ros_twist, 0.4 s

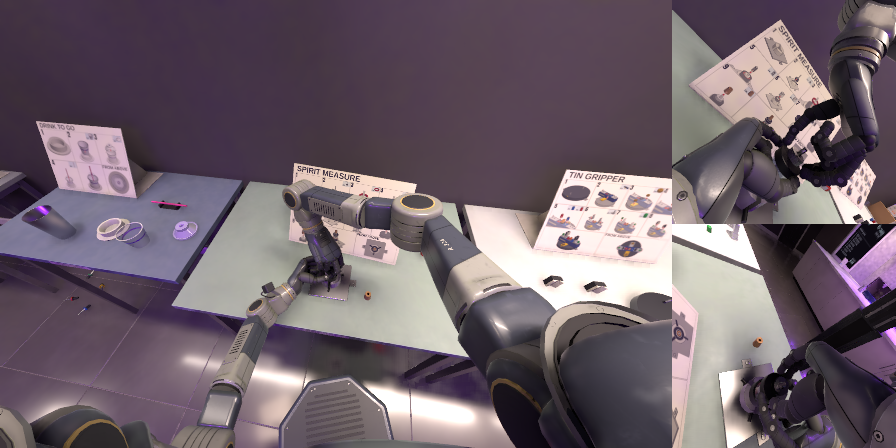R 465 -48 121, 0 0 -100, -88 -47 0, 36, tips 15 21 125, 23 71 125, 6 72 125, -10 40 66, -22 39 60. L 464 -45 96, -1 -100 0, -100 1 0, 27, tips 15 -18 124, 16 -75 126, 7 -45 62, -10 -43 56, -22 -42 50. Base. Head -9 50. Camera 110 -11 729, 64 -10 -76, -15 -99 0

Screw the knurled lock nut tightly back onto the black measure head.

right_twist: {linear: {x: 0.001, y: 0.001, z: 0.002}, angular: {x: 0.00, y: 0.00, z: -0.02}}
right_gripper: {position: 0.023}
right_thumb: {thumb_x: 0.000, thumb_y: 0.019, thumb_z: 0.000}
right_index: {index_x: 0.000, index_y: -0.016, index_z: 0.000}
right_middle: {middle_x: -0.001, middle_y: -0.015, middle_z: 0.000}
right_ring: {ring_x: 0.000, ring_y: 0.000, ring_z: 0.000}
right_little: {little_x: 0.000, little_y: 0.000, little_z: 0.000}
left_twist: {linear: {x: 0.000, y: 0.000, z: 0.000}, angular: {x: 0.00, y: 0.00, z: 0.00}}
left_gripper: {position: 0.013}
left_thumb: {thumb_x: 0.000, thumb_y: 0.000, thumb_z: 0.000}
left_index: {index_x: 0.000, index_y: 0.000, index_z: 0.000}
left_middle: {middle_x: 0.000, middle_y: 0.000, middle_z: 0.000}
left_ring: {ring_x: 0.000, ring_y: 0.000, ring_z: 0.000}
left_little: {little_x: 0.000, little_y: 0.000, little_z: 0.000}
cmd_vel: {linear: {x: 0.000, y: 0.000}, angular: {z: 0.000}}
head: {pan: 0.00, tilt: 0.00}
